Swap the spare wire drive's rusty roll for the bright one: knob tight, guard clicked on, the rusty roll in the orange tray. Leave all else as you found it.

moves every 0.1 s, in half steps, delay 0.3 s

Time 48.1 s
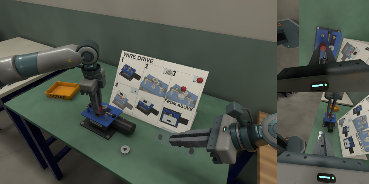C536 R531609330430560540550500587013e576590221 L461628382500600500514500599024e379574362

hold
L498498499500544500510
L498498499500590500500
L498498499501628498500
L497496498501640498500
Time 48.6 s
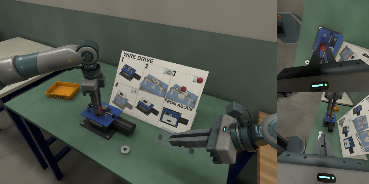C536 R531609330430560540550500587013e576590221 L461628382500600499505501600029e379575362

L497496498501642498500
L497496498500644500500
L498498496500644500500
L498498499500644500500
L498498499501644498500
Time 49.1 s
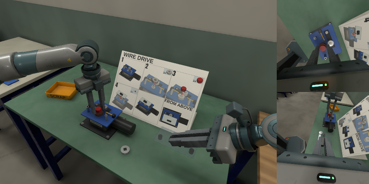C536 R531609330430560540550500587013e576590221 L461628383500600500580500560034e378571363

L497498498500644500500
L497498498500644500500
L498498499500644500500
L498498499500644500500
L498498499498644499500
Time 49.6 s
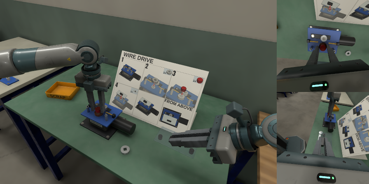C536 R531609330430560540550500587013e576590221 L461628382500600500593500464034e378568363

L497498498498644499500
L497496498499644497500
L497496498501644498500
L497498498501644498500
L499498497500644500500
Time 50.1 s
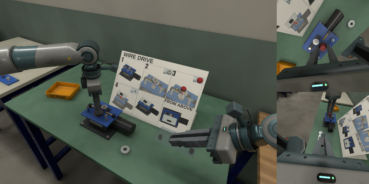C536 R531609330430560540550500587013e576590221 L461629383500600500518500402034e378565363

L499498497500644500500
L499498497500644500500
L497498498500644500500
L497498498500644500500
L497498498500630500466
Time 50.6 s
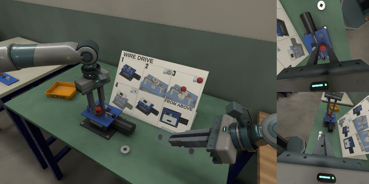C536 R531609330431560540550500587013e576590221 L461628382500600500426500433034e377563364

L498498499500558500500
L498498499500472500500e504510498
L498498499500404500500
L498498499500374500500
L498498499500366500500
